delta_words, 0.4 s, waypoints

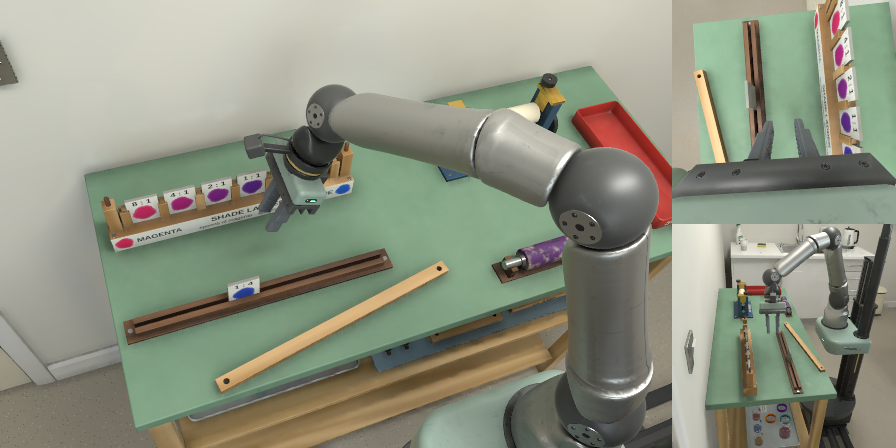R -26 808 544, -37 92 -14, -35 0 94, 28. Base. Camera 940, 8 83 55, 100 -10 0

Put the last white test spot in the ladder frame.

R left 23 down 32 near 79 tipaway 0 B500500500
